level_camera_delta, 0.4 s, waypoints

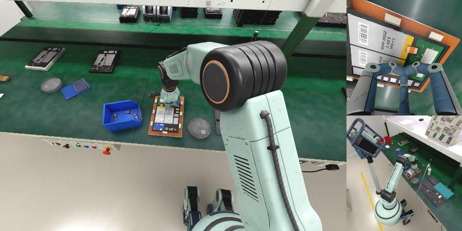R -17 619 444, -1 100 2, 28 -1 96, 0, tips 0 -7 128, 5 4 129, -6 3 129. Base. Head 5 58. Camera 636, 0 85 53, 100 0 0

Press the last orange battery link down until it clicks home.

R500492499499500500500t500499500i497498497m504499497 B500500500
